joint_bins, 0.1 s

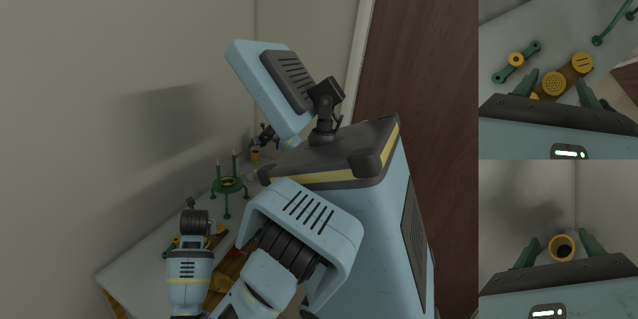R joints 71 46 -25 73 -152 63 32, 696 -554 116, 70 -32 -64, -43 -90 -1, 77. L joints 40 38 -20 138 -133 89 8, 426 171 74, 46 -42 -78, -67 -74 0, 73. Torso joints 426. Base. Camera -58 530 636, 58 -70 -43, -78 -63 -3

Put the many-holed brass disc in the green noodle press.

128 128 128 128 128 128 128 178 126 129 128 127 127 125 126 169 128 128 128 128
